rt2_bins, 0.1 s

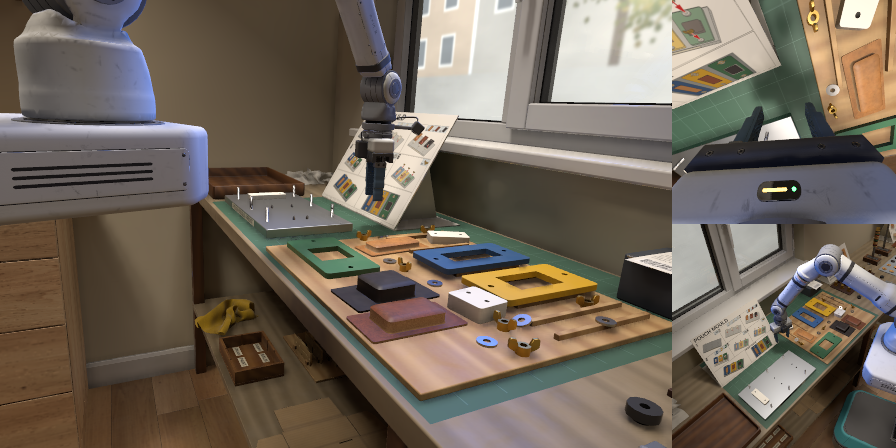R 638 73 90, 1 0 -100, -52 -85 -1, 60. Base. Camera -94 -633 270, 64 73 -24, 76 -65 5

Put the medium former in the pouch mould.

0 132 110 128 128 128 123 116 128 128 128
